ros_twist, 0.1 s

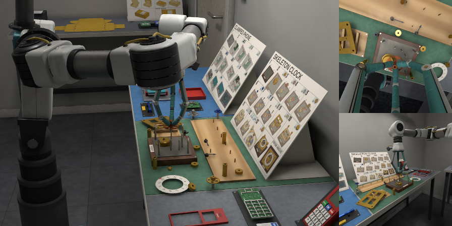R 430 -131 113, -1 0 -100, -28 -96 1, 7, tips 0 -11 200, 8 4 200, -8 5 200. Camera 178 -1413 683, 17 91 -38, 98 -19 -1

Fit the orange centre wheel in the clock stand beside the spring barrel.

twist: {linear: {x: -0.006, y: -0.005, z: -0.032}, angular: {x: 0.00, y: 0.00, z: 0.00}}
gripper: {position: 0.000}
thumb: {thumb_x: 0.000, thumb_y: 0.000, thumb_z: 0.000}
index: {index_x: 0.000, index_y: 0.000, index_z: 0.000}
middle: {middle_x: 0.000, middle_y: 0.000, middle_z: 0.000}
